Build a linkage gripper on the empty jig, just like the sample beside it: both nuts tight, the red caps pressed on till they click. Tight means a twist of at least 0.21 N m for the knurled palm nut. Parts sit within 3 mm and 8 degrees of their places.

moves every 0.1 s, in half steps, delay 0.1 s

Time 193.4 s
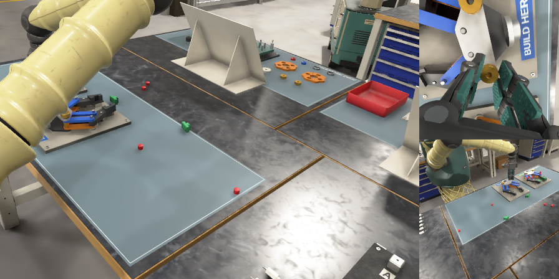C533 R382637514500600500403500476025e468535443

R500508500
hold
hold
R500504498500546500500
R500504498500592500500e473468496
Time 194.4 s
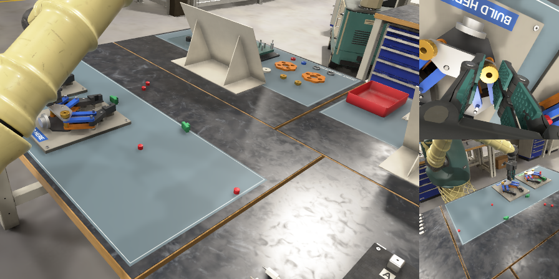C533 R382638514499600500440500580025e457522440

R500504500500608498500
R502504500500608498500
R502504500500610498500e435452488
R502504500500610498500
R502502500500608498500
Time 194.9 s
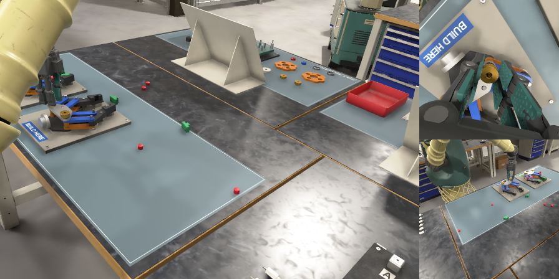C533 R382638514499600500538500592025e441509437

R502502500499608496500e419460489
R502502500499608496500
R502502500500608498500
R502502500500608498500
R502502500500610498500
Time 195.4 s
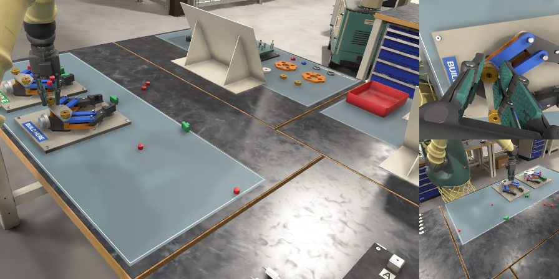C533 R382638514499600500599501514025e419500434

R502502500500610498500e409480488
R504502499499608496500
R504502499499606496500
R504500499499602496500e425496490
R504500499499594496500e465500495
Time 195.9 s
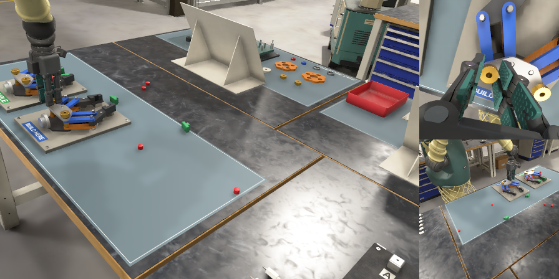C533 R382639514499600500564501423025e397496430

R504500499500590498500e484500499
R504500499500590498500e496500501
R504500499500590498500e496500501
R504500499500590498500e490500500
R504500499500588498500e494500501
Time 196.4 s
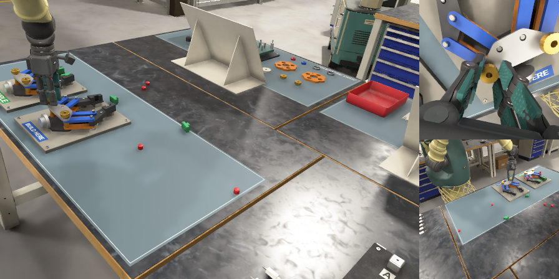C533 R382639514499600500483500401025e395496430

R504500499500558498500e502500500
R504500499500522498500
hold
hold
R502502500500498498510
